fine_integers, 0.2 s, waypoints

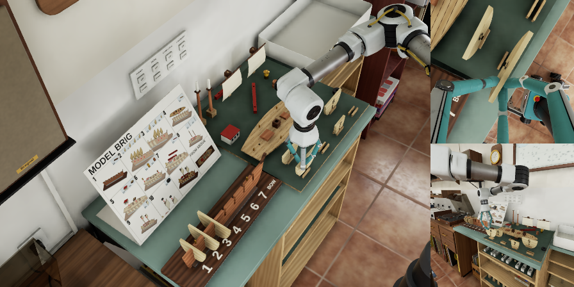R 406 -263 917, -4 -12 -99, -95 31 0, 3, tips 0 -11 199, 4 4 198, -5 4 198. Base. Camera 291 669 2112, 26 -59 -76, -94 -34 -6
40582,-26325,91681,17825,-24607,1130,317,0,-1116,19937,429,432,19807,-512,432,19843,0,0,0

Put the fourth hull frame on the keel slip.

40549,-26390,91658,17817,-24600,1134,409,0,584,19337,-971,-568,19107,888,-468,19143,0,-9,0
